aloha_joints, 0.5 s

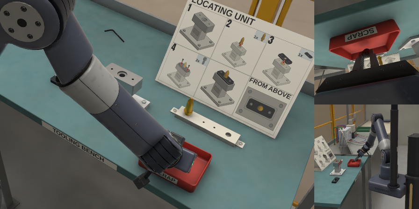R joints 37 48 89 63 43 -114, 560 -201 52, 59 32 -74, -48 88 0, 19. Torso joints 523. Base. Camera 127 -593 723, 49 56 -67, 82 -56 13
[0.638, 0.837, 1.550, 1.106, 0.750, -1.989, 0.17, 0.523, 0.000, 0.000, 0.000]

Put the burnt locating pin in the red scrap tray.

[0.638, 0.877, 1.551, 1.147, 0.733, -2.043, 0.00, 0.523, 0.000, 0.000, 0.000]
